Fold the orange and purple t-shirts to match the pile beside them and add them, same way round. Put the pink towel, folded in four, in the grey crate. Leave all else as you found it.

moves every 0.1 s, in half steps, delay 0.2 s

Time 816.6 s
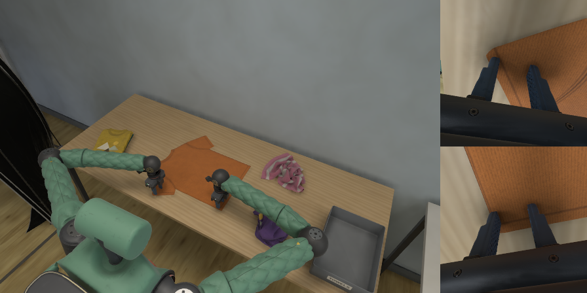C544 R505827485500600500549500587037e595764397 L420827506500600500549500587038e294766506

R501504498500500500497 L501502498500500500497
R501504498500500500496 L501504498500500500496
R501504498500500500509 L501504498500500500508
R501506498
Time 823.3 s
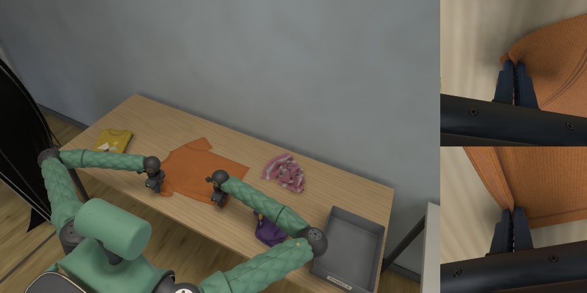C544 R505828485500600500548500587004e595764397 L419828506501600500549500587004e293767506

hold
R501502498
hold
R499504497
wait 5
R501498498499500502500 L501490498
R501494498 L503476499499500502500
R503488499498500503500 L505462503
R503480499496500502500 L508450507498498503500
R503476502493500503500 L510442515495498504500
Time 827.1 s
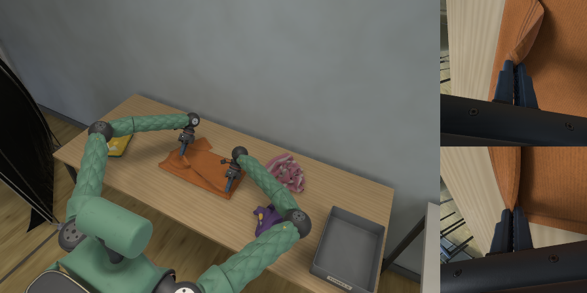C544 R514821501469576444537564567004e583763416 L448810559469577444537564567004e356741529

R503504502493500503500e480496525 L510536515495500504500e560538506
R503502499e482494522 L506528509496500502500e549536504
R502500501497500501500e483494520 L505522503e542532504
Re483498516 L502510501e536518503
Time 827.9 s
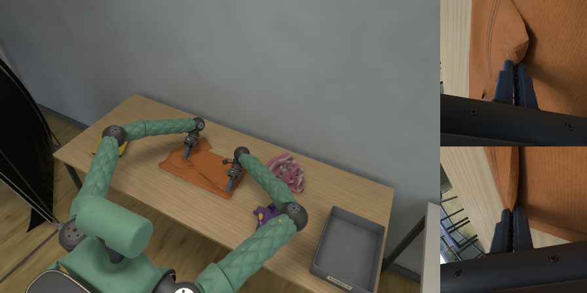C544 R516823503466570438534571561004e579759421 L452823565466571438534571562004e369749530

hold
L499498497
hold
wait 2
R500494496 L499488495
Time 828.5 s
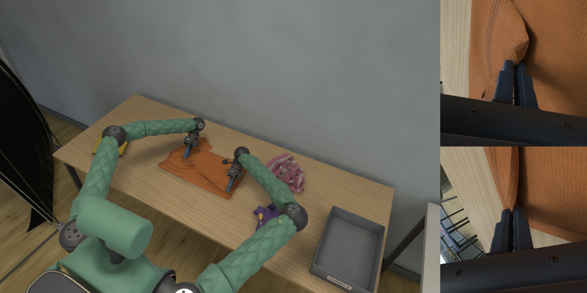C544 R516823503466570438534571561004e579759421 L452823565466571438534571562004e368749530

R500492496502500501500 L497478493503500499500
R499490495503500499500 L496466491505500499500
R498488492504500498500 L496460488507500497500
R496486488507500497500 L493458481508500495500
R495488485 L488462477508500495500
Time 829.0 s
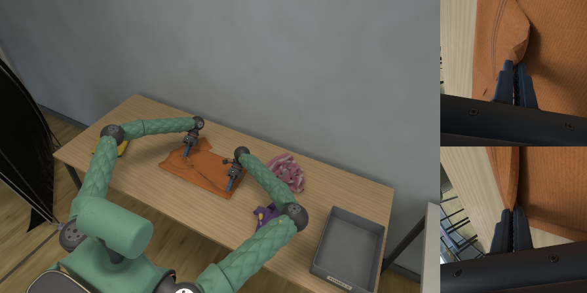C544 R516823503466571439534570562004e580758420 L451820565466572439534569563004e366747530

R493494481503500499500 L484478469507500497500
R491500480 L483500466
R494506487 L489524479499500502500e508514502
R498510496497500501500 L499538495493500503500
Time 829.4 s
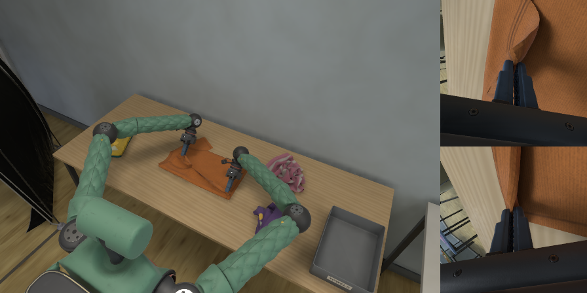C544 R514821501467573441535568564004e582757418 L449813560469576443537565567004e358743529

R503512502496500502500 L506538506492500505500
R505512503495500504500 L506532509492500505500
R503504502495500504500 L506518509493500503500
R502500501 L504512505495500504500
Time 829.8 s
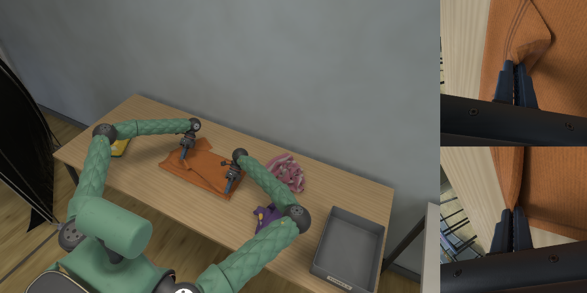C544 R514823500466572440535569563004e582758418 L448820558467574441535568565004e359746529

hold
R501498498 L501498498
hold
hold
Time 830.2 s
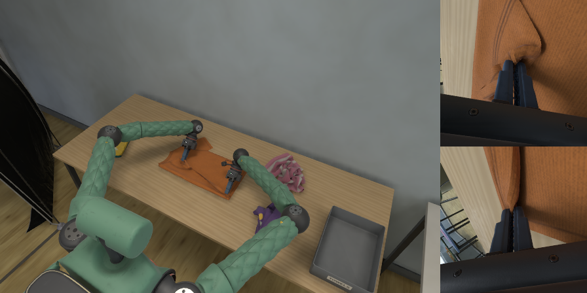C544 R514824501465570438534571562004e581759419 L449824560465571438533571562004e363749530

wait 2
R503498499 L503496502
R503498502 L506496506
R505496503 L507496511
R505496503 L508496514
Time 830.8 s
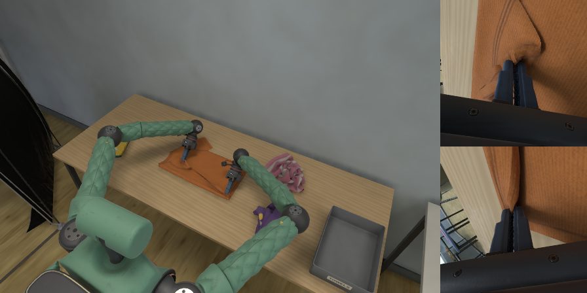C544 R514824501465571438534571562004e581760419 L449824561465571438533571562004e363749530

R503496502 L507496511
R502496501500500500510 L506498506500500500506
R502496501501500498506 L503498502501500498500
R502496501504500498515 L502496501504500498515
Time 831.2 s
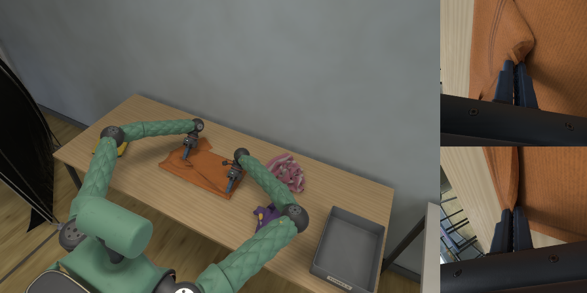C544 R515824502465570438534571562004e580760420 L451823564465571438533571562004e366750530

R501496498504500498500 L500494500504500498500e519502500
R501494498504500498516 L501494498504500498509
R501494498504500498500 L501494498504500498500
R503498499505500499500 L503494499507500497500
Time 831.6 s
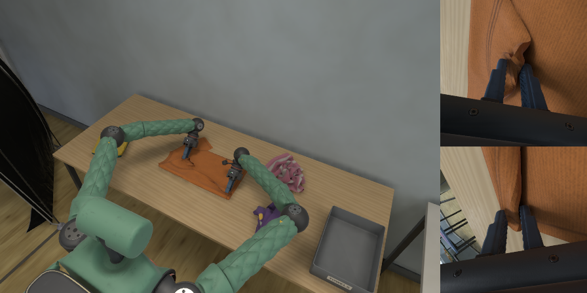C544 R515824503466572439535569563019e580759420 L451824565467572439534569563019e366749530

R502500501509500496500 L503496499509500496500
R502500501513500494500 L503498499513502494500
R504502505517500491500 L502500504517502491500
R506502509521500489504e499490502 L506500509521500489503
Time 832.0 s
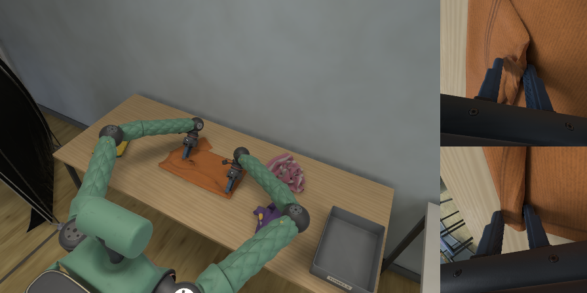C544 R516824503467575442536566566027e581758419 L452823565468575443536566566028e365748530

R511502516526500488500e500482500 L511500516526500488500
R513500522528500484506e501486498 L514498523528500484504
R517498526531502484500e501488498 L517496526529500483500
R519494530531502484503 L521490531529500483500
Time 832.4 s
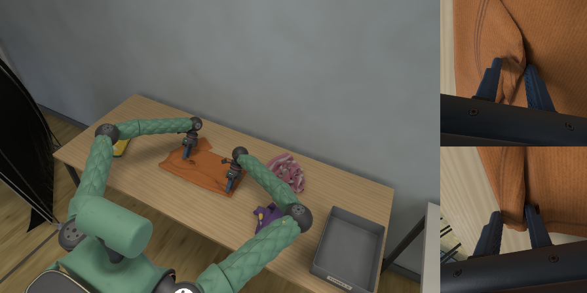C544 R517825505473585454540553574031e583754416 L453824567474585454541553575031e360745530

R524482538528500484500 L522480537530500485500e505492499
R528462547528500484500 L528462547530500485503
R533462557528500484500 L533462557528500484500
R538472565525500485500 L537476562523500486500
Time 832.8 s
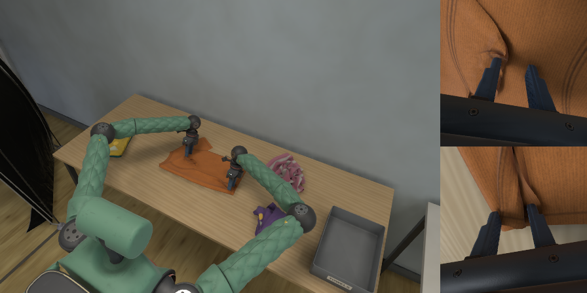C544 R521824512484595473546532583036e584749414 L457823574484595473546531583033e356742529

R541482571521500489500 L540484569519500488500e549508504
R543490573518500490500 L540492569518500490500e560508506
R544494571514500492500 L539494568517500491500e564514506
R541494571511500493500 L540494566513500494500e576522506
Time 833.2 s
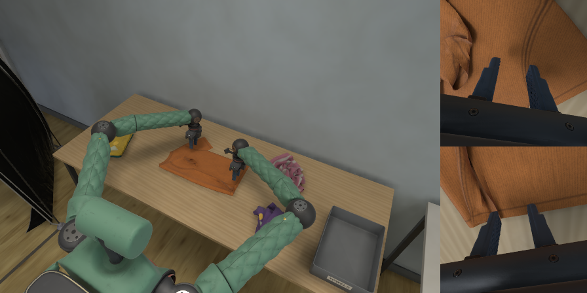C544 R528818526494599490548512587036e582744416 L464817588494599490548512587036e360740529

R540498569510500495500 L540498566510500495500e583532506
R537508562 L538508561e590538503
R528526543504500498500 L527526544e583540501
R517538526 L518538528
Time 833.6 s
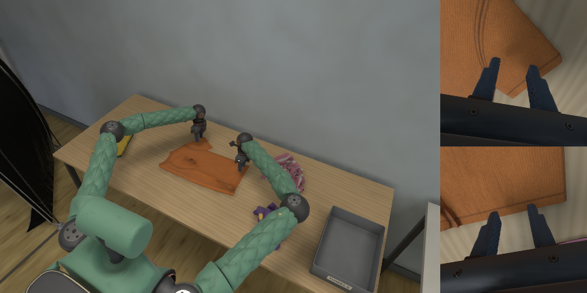C544 R537817542499600498549502587036e577744422 L473817602499600499548502588036e370741529

R509538512 L508536514
R506528506 L505526508
R502514501 L502512501
hold
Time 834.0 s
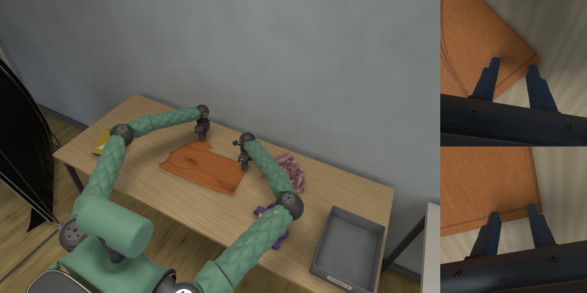C544 R541825549499600500549501587036e574749427 L477824610499600499548501588036e379746530

hold
hold
R501498505500498500497 L503498499501500498497
R503498514500494500494 L503498502501500498494
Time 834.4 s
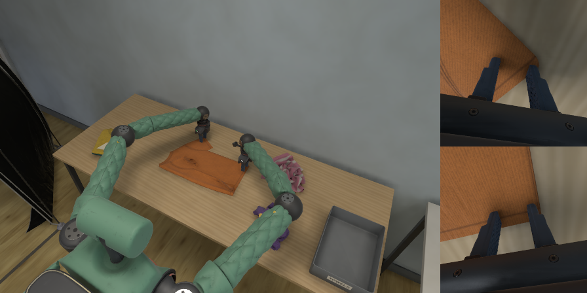C544 R542827549500600500549500587036e573750427 L477826611499600500548500588036e380748530

R504498516500494500500 L505498503
R506496513500494500500 L503498502
R503496507 L503496499
hold
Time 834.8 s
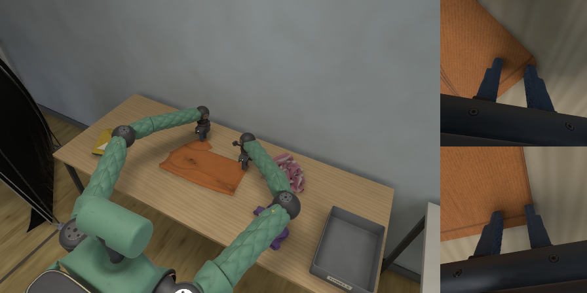C544 R542827552500600500546501589030e571751429 L478827612500600500548500588030e381748530

hold
hold
hold
hold
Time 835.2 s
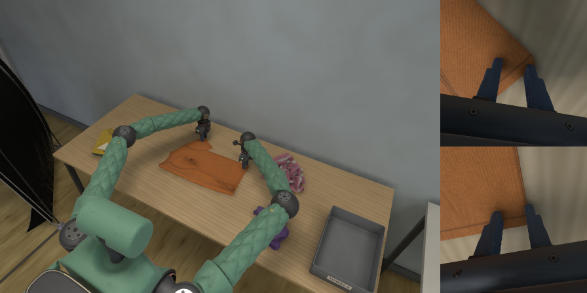C544 R543827553500600500544501590030e571751430 L478827612500600500548500588030e381748530

R501498498 L499498497
R499500497 L499500497
R499504497 L499502497
R499504497 L502504497
R501504498 L502504497
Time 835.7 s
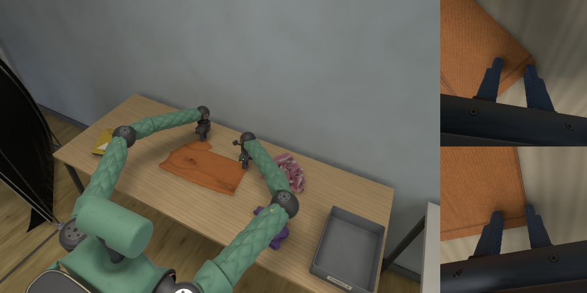C544 R542827553500600500544501590030e571751430 L478827612500600500548500588030e381749530

R502504497 L500504496
R500506496 L499504497
R501508498
R499506497501500498495 L499504497500500500495
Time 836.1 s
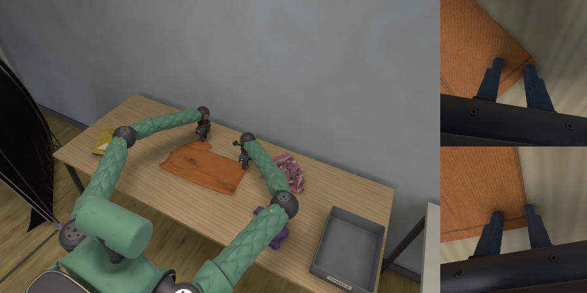C544 R542828553500600500544501590030e570752430 L478828612500600500548499588030e382749530

R499506495 L499504495
R498506492500500500490 L496504491500500500493
R498504492 L496504491
R498504492500500500495 L496504491499500502495
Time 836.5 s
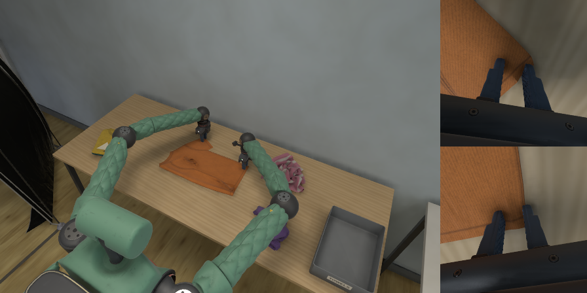C544 R542828553500600500544500590020e570752430 L478828611501600500548499588020e382750530

R498504492 L496504491
R499504490500500500495 L496502491500500500495
R497504489 L495502490
R497504489500500500497 L495502490500500500497
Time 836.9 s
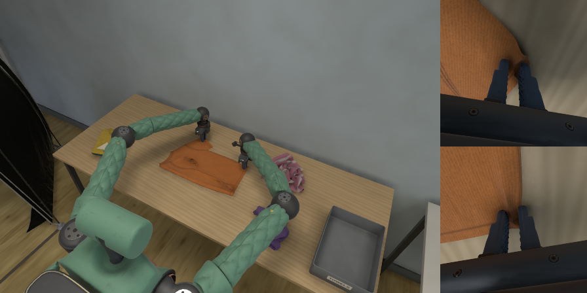C544 R542828552500600500544500590010e571751430 L478828611501600500548500587010e380749530

R496504491 L496502491
R498504492 L496504491501500503495
R499504490 L496504491
R499504490 L496502491
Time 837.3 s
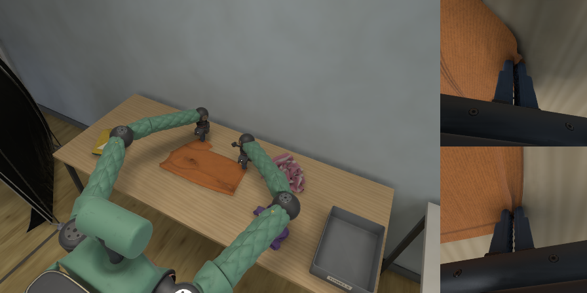C544 R541828551500600500544500590005e572751429 L477828609501600501548499587002e378749530

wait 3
L498504496
hold
hold
R500498496 L498492496
R500492496503502499500 L497478493500500500500
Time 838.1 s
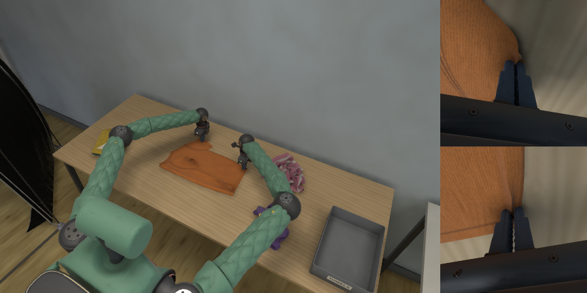C544 R541828550500600500544500590005e572751428 L476828609500600501548499587002e377749530

R499486495 L496462491501500498500
R498478492505502499500 L494446487504500498500
R496472491508502498500 L491438480507500497500e493482500
R497472489509502496500 L490436473508500495500e482478499
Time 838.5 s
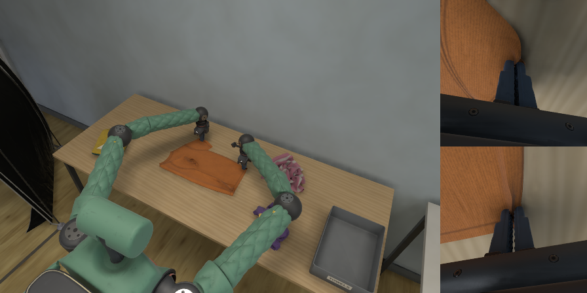C544 R541827550500600501545499589005e573750427 L476825608501600501548499587002e375747530

R497476489511502493500 L485442467510500495500e467478496
R496482488514500492500 L482450464513500494500e461478495
R494484487517500491500 L479456462514500492500
R493484484517500491500 L478458456517500491500
